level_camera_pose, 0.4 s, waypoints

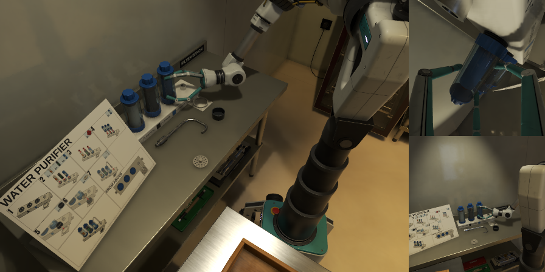R -151 749 960, -97 -2 -24, 24 2 -97, 87, tips 0 -46 200, 44 26 199, -46 25 200. Base. Camera 884, 0 74 67, 100 0 0
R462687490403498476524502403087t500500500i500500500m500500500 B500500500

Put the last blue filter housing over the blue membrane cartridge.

R462688490403498476524501403075t500501500i500500501m500500501
